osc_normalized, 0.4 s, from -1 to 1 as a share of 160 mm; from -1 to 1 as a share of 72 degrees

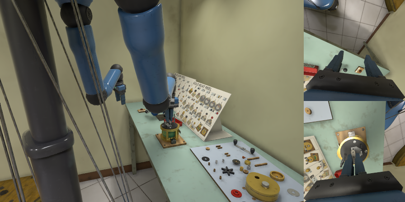R 473 104 130, 0 0 -100, -93 38 0, 11. L 390 504 163, 11 10 -99, 2 99 10, 64. Base. Camera -166 -581 527, 58 76 -30, 79 -61 -3

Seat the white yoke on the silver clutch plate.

[0.006, 0.002, -0.031, 0.000, 0.000, 0.000, 0.84, 0.000, 0.000, 0.000, 0.000, 0.000, 0.000, -0.37, 0.000, 0.000, 0.000]
